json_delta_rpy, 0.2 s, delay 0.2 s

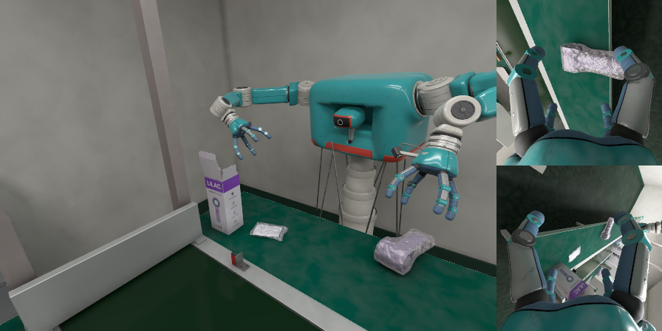R 479 -153 170, -19 73 -66, 40 67 62, 122, tips 0 -68 123, 67 0 123, 0 67 123, -67 0 123. L 432 398 129, 51 0 -86, -61 -70 -36, 120, tips 0 67 123, 67 0 124, 0 -66 123, -67 0 123. Base. Camera 1018 594 435, -52 -78 -35, -81 58 -7

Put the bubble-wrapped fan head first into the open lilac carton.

{"right": {"grip": 0.96}, "left": {"position": {"x": -2.0, "y": 0.3, "z": -15.2}, "rotation": {"roll": 0.3, "pitch": -3.1, "yaw": -0.3}, "grip": 0.94}}
